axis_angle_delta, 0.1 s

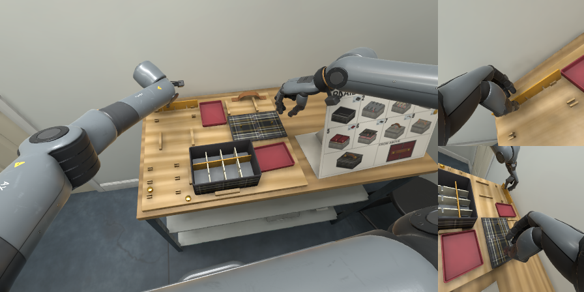R 530 -329 174, 1 0 -100, 75 66 1, 13, tips 16 33 123, 25 62 125, 6 62 124, -13 40 66. L 777 49 70, 0 0 -100, -100 5 0, 18, tips 17 -30 124, 25 -64 125, 6 -64 125, -13 -41 66. Base. Head -13 55. Camera 121 -16 649, 56 -13 -82, -22 -98 0

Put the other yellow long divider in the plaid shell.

right position: 0.0 0.0 0.0; gripper: 1.2; thumb: 0.0 0.1 0.0; index: 0.0 0.0 0.0; middle: 0.0 0.0 0.0; ring: 0.0 0.0 0.0
left position: 0.0 0.0 -1.1; rotation: 0.40 -0.90 0.16 0.1; thumb: 0.0 0.0 0.0; index: 0.0 0.0 0.0; middle: 0.0 0.0 0.0; ring: 0.0 0.0 -0.1
base: 0.0 0.0 0.0
head: 0.1 0.0
